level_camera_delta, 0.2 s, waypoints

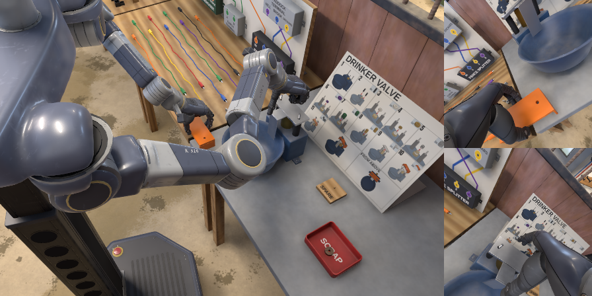R 191 778 802, 3 100 0, 87 -3 49, 96, tips 16 -12 123, 24 105 124, 6 106 126, -10 41 62, -21 40 57. L -86 937 851, 0 100 0, -88 0 -48, 53, tips 15 -11 124, 24 -79 125, 7 -79 125, -10 -41 58, -21 -40 53. Base. Camera 978, 0 78 63, 100 1 0

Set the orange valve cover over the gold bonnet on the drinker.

R492476488500498500500t500500501i500500500m500500500r500500502l500500502 L500493500500500500485t501477497i499511499m500512497r500500499l500499499 B500500500
